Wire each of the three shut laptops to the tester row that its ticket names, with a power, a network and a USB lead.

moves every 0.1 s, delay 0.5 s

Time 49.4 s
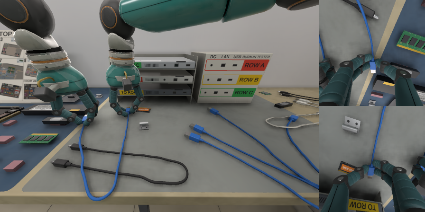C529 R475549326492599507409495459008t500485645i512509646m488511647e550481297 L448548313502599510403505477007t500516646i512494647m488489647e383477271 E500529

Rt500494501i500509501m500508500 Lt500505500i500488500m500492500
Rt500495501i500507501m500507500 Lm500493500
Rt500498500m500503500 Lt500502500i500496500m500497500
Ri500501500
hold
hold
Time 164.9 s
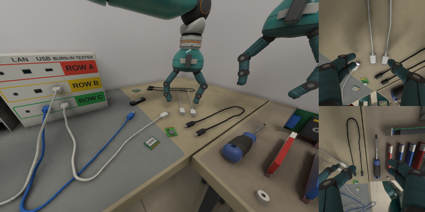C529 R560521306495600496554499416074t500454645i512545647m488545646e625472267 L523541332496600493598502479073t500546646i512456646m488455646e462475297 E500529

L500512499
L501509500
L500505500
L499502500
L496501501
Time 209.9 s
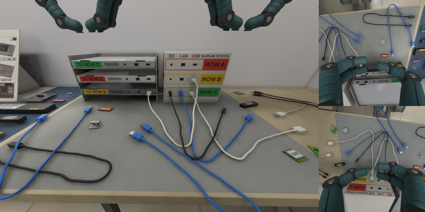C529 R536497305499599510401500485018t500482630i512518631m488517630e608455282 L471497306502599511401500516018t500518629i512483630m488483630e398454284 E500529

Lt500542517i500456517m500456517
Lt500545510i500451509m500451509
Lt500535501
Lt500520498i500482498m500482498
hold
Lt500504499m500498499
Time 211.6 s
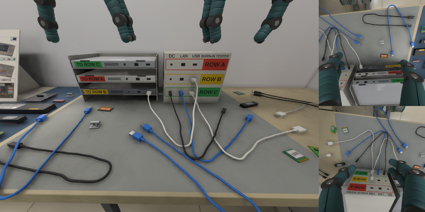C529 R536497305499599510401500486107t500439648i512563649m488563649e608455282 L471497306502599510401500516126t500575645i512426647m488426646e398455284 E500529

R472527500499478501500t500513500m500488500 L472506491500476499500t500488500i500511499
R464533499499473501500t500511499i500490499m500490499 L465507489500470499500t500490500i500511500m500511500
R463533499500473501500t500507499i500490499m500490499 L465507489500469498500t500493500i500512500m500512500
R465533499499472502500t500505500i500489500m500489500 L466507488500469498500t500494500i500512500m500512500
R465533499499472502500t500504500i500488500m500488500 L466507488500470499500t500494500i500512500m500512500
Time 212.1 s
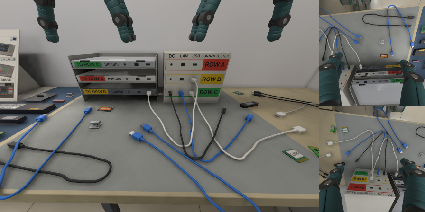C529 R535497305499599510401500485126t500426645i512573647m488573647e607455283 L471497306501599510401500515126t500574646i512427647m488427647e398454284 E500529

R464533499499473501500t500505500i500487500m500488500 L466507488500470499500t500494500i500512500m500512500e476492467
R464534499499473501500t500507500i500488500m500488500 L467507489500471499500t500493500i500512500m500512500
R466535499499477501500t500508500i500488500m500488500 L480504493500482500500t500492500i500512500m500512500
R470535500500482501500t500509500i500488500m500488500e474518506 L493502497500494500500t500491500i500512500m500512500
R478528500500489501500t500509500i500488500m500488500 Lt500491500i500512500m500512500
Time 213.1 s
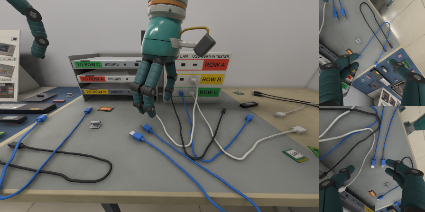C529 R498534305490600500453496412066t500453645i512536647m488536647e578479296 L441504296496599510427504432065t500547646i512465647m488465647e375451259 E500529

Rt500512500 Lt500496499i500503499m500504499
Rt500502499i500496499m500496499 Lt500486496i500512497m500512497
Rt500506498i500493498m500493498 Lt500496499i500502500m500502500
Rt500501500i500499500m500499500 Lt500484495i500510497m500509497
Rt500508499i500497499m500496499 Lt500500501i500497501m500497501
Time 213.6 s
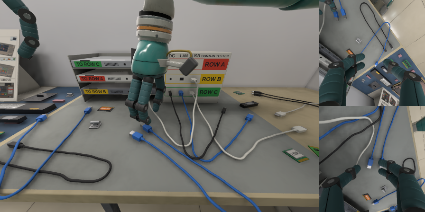C529 R496538305489599500455495411038t500467645i512522647m488522647e576481296 L441504296496599510427504432041t500534646i512476647m488476647e375451259 E500529

Rt500500501i500503501m500503501 Lt500502502i500495501m500495501
Rt500501500i500499500m500501500
Rt500499501i500503501m500503501
hold
Lt500501500
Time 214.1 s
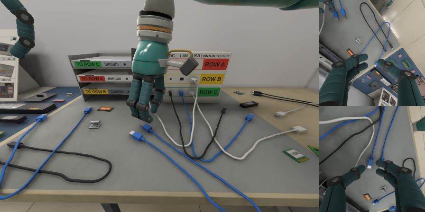C529 R496538305489599500455495411022t500477644i512516645m488516646e577481296 L441504296496599510427504432020t500521644i512483645m488483645e375451259 E500529

R500504500500502500500m500501500
R500512499500507500500
R501516499500509500500
R501516499501506500500
R500514499501503500500
R500512500
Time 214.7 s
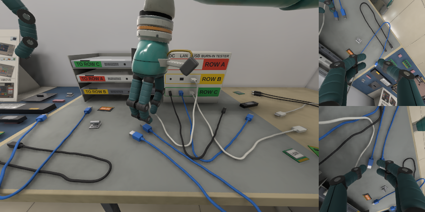C529 R496538305489599500455495411023t500479645i512519646m488519647e577481296 L441504296496599510427504432026t500522646i512479646m488479646e375451259 E500529

R500511500
R500510500
R500508500
R500506500
hold
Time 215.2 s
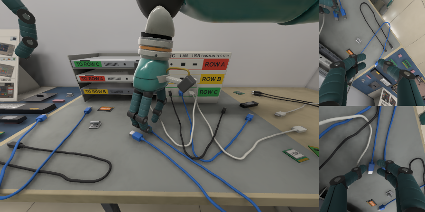C529 R496545304490599502446496416023t500479645i512519646m488519647e577486295 L441504296496599510427504432027t500523646i512479646m488479646e375451259 E500529

R499505499499500500500
Rm500501500 L500500501
hold
Rt500499501
Rt500503501i500496500m500496500
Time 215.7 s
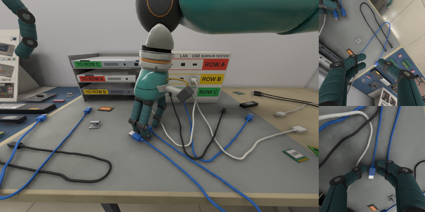C529 R496549305490599503446496416022t500480645i512519646m488519646e577487295 L441504296496599510427504432027t500523646i512479646m488479646e375451259 E500529

hold
Ri500495500
Rt500504500i500495500m500496500
Rt500505500i500495500m500496500
Ri500495500m500496500
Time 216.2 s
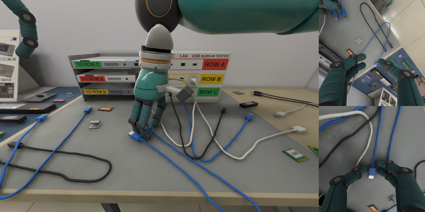C529 R496549305490599502446497416023t500480645i512519646m488519646e576487295 L441504296496599510427504432027t500523646i512479646m488479646e375452260 E500529

Rt500505500i500495500m500495500
Rt500505500i500495500m500495500
Rt500500499i500495500m500501500
Rt500500499i500494500m500501500
Rt500503499i500498499m500497499
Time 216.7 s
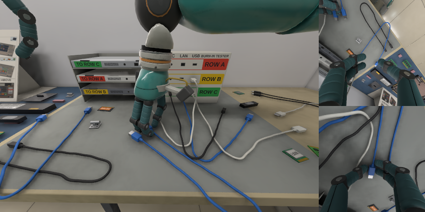C529 R496548305490599503445497416014t500482645i512514646m488514646e576487295 L441504296496599510427504432027t500523646i512479646m488479646e375451260 E500529

Rt500509498i500496498m500493498
Rt500514495i500493496m500489496
Rt500515495i500491496m500489496
hold
Rt500513495
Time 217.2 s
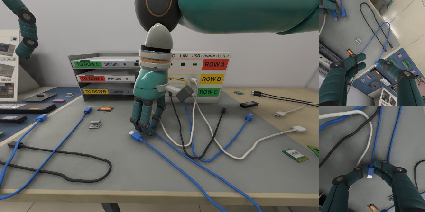C529 R496548305490599502446496416011t500483645i512509647m488512647e576487295 L441504296496599510427504432027t500523646i512479646m488479646e375451260 E500529

hold
hold
R500499498
R500494498 L503502500
R501488500 L518511500500501500500
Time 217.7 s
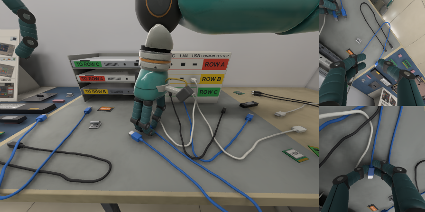C529 R496549305490599503446497416007t500485645i512508646m488511647e576487295 L441504296496599510427504432027t500523646i512479646m488479646e375451260 E500529

R503485501 L535521500500502500500
R510483501 L545527500500503500500
R518481501 L546528500500503500500
R523479501 L545527499500503500500e535518537
R527479501 L544527499500503500500e539517534
R529480501500503500500 L544526499500503500500
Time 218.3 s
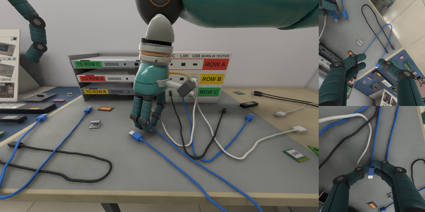C529 R496545305490599502446496416007t500486645i512509646m488511647e577486295 L446507296497599510426505433027t500523646i512479646m488479646e377453263 E500529

R532483501499506500500 L544528499500503500500
R535485501499511500500 L543529500
R538490501500515499500e533487485 L538530500501502499500
R539492501500518499500 L528526500
R537492502500518500500 L518520499500501500500
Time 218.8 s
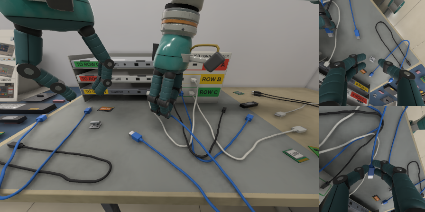C529 R507535305489599502445496416007t500486645i512509646m488511647e586480294 L470521296496599510423504437027t500523646i512479646m488479646e396463284 E500529

R530494501499514500500 L509511499
R521496501500510500500 L503504500
R511498501500506499500
R503500500
hold
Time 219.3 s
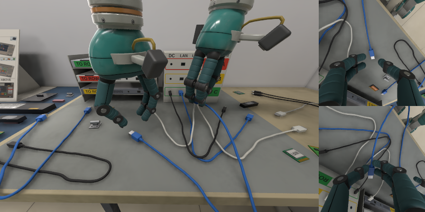C529 R527528306490599505426496433007t500486645i512509646m488511647e604473286 L490535296497599511421504439027t500523646i512479646m488479646e416474294 E500529

hold
R500500500 L500508499500496499500
L499515499500492499500
L499517500500493499500
L500515500500496500500
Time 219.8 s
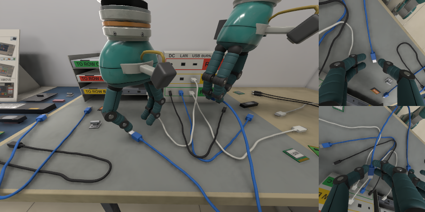C529 R535526306491599506418496443007t500486645i512509646m488511647e612471281 L491537296497599511420504440027t500523646i512479646m488479646e418476295 E500529

L500513499500498500500
L500511499
L500510500
L500510500
L500507500
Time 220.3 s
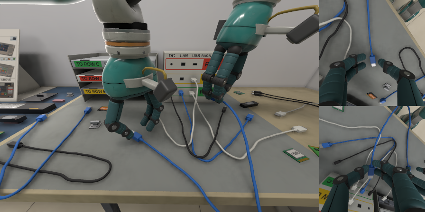C529 R535526306491599505418496443007t500486645i512509646m488511647e611471281 L491543296497599510426505433027t500523646i512479646m488479646e418479295 E500529

L500505501
hold
L500505501
hold
Lt500501501
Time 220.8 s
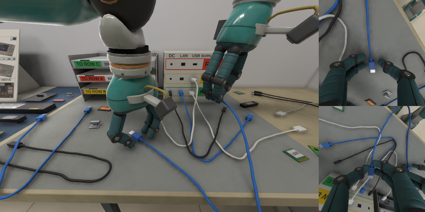C529 R535526306491599506418496443007t500486645i512509646m488511647e611471281 L491548296497599510427505432027t500523645i512479646m488479646e418483294 E500529

Lt500498501i500504500m500504500
Lt500497501
Li500504500m500504500
Lt500496500i500504500m500504500
Lt500496500i500504500m500504500
Lt500495500i500504500m500504500
Li500504500m500504500
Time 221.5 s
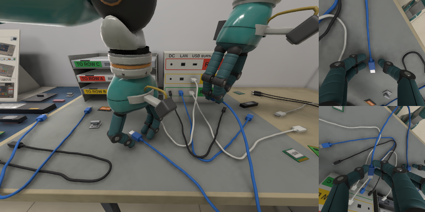C529 R535526306491599505418496443007t500486645i512509646m488511647e611471281 L491548296497599510427504432025t500522645i512480646m488480646e418483294 E500529

Li500504500m500505500
Lt500495500i500504500
Lt500495500i500505500m500505500
Lt500499500i500505500m500505500
Li500505500m500505500
Li500505500m500505500
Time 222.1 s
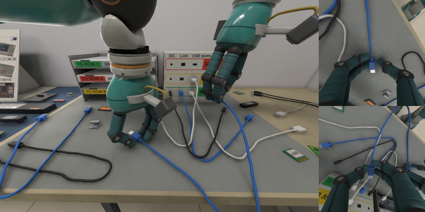C529 R535526306491599506418496443007t500486645i512509646m488511647e611471281 L491548295496599509427504432018t500521646i512486646m488486646e418483294 E500529

Lt500494499i500502499m500503499
Lt500489497i500504497m500505497
Lt500484495i500507496m500509495
hold
hold
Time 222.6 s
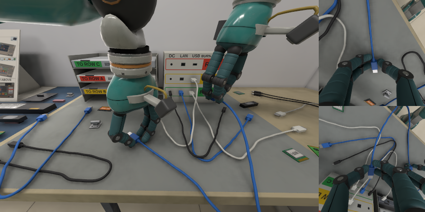C529 R535526306491599505418496443007t500486645i512509646m488511647e611471281 L491548296497599509427504432011t500521646i512493647m488492647e418483294 E500529

R500494501 L501498501
R500488501 L501491501
R500484500 L501483501t500489497i500505498m500508497e499486501
R501483499 L500476500500501500500t500491497i500504498m500507497
R501482498500501501500 L501464499500503500500
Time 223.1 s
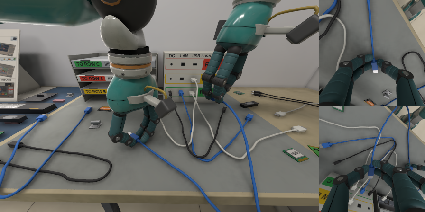C529 R535526306491599506418496443007t500486645i512509646m488511647e611471281 L491548295497599510427504432007t500519645i512495645m488493646e418483294 E500529

R502481497500502501500 L502455499500504500500i500505498
R501476497500503500500 L504448500500507500500
R501473496499505500500 L503446500500510500500
R499471496499507500500 L501445501500513500500
R497471496500508501500 L500446502500516500500
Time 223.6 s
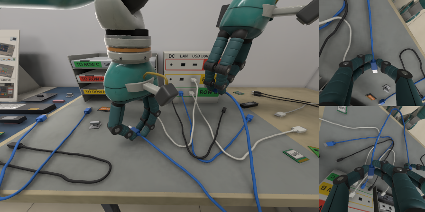C529 R535520306491599506418496443007t500486645i512509646m488511647e611468281 L491542296497599510426505433007t500518645i512494646m488492647e418479295 E500529

R493475497500509501500 L498454504500520500500
R490482497500511501500 L495465506500523501500
R485490498500513501500 L491480508500526501500
R482497498500514501500 L488492509500529500500
R481502499500514501500 L486501509500530500500
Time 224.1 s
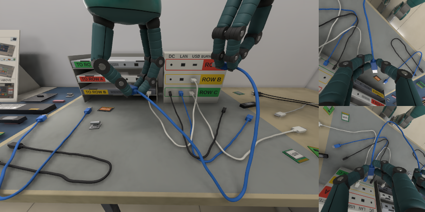C529 R535507304491599506414495449007t500486645i512509646m488511647e612462280 L492515295499599511417505445007t500518645i512494646m488492647e418463295 E500529

R481505501500514502500 L487505510501529500500
R485510508500511502500e488502508 L489515515501523500500
R489516515500507501500e491505507 L493525520501516500500e490514497
R494523523500504501500 L496535526500509500500
R499526529 L499541529
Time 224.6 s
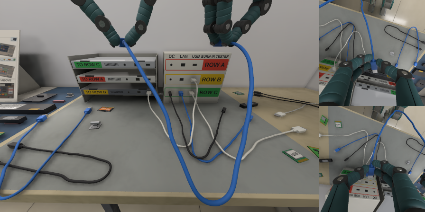C529 R529499302490599508405493469007t500486645i512509646m488511647e606457284 L489499298503599511401505486007t500518645i512494646m488492647e414457293 E500529

R501529531500500500500 L500547530
R501529531 L500546531t500490496i500507497m500509496
R500527528 L499541529501500500500t500488496m500510496
R501525526 L499537525t500487495i500508496m500511495
R500521521 L500528520
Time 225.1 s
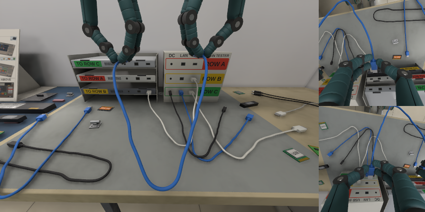C529 R522505308490599510401491486007t500486645i512509646m488511647e600459288 L484508308507599510403505523007t500518645i512494646m488492647e407463291 E500529

R500518516 L500521517t500489496i500507497m500510496
R500513511 L500513512t500491497i500506498m500509497
R500509508 L500509507i500505498m500508497
R500504504 L500504504
hold
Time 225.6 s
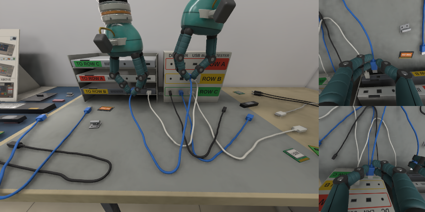C529 R522520324490599509401491486007t500486645i512509646m488511647e597468290 L484531323507599509403505523007t500517645i512494646m488492647e410476292 E500529

hold
hold
R501500506 L500500505
R501500511 L499500511500500498500
R500500513499499501500 L499500513500500497500
